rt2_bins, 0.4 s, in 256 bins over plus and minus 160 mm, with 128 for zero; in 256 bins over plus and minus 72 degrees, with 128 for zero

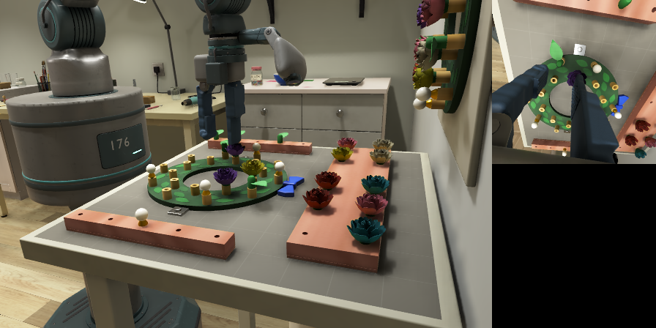R 553 -66 860, 0 0 -100, 100 2 0, 44. Camera 942 -617 1024, -52 80 -31, 84 53 -5

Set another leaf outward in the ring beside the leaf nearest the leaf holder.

0 105 169 135 128 128 132 199
